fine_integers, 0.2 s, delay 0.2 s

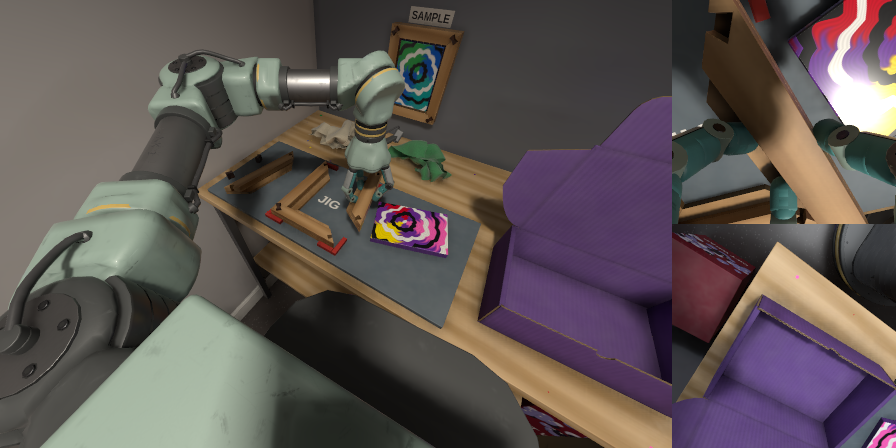R 319 -403 293, 0 0 -100, 0 100 0, 142, tips 0 -82 147, 71 41 147, -71 41 147. L 497 182 94, 0 -1 -100, 13 -99 1, 37, tips 0 28 147, 22 -13 146, -22 -13 146. Base. Head 29 50. Camera 92 36 491, 56 31 -77, 48 -88 0
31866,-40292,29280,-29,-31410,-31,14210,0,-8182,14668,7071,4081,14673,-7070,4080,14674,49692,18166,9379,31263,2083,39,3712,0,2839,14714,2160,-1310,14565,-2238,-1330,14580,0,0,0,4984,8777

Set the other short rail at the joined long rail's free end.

31876,-40309,29275,-28,-31413,-33,14210,0,-8180,14669,7068,4079,14675,-7068,4079,14675,55435,22799,9405,28613,12925,68,2214,0,2023,14461,2036,-744,14417,-2021,-880,14460,-20,-6,-1,4972,8770
